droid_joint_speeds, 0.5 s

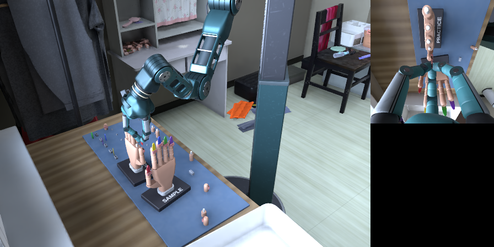R joints -72 38 94 -33 -104 -141, 290 453 191, 0 0 -100, -96 -28 0, 0, tips 0 -9 152, 7 4 152, -4 2 151. Torso joints 683. Base. Camera -41 1267 783, 19 -82 -53, -98 -20 -4

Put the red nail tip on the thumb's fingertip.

[-0.01, -0.01, -0.01, -0.01, 0.01, 0.03, 1.00, 0.000, -0.002, 0.001, 0.007, 0.003, 0.004, -0.007, 0.004, 0.004, 0.000, 0.000, 0.000, 0.000]
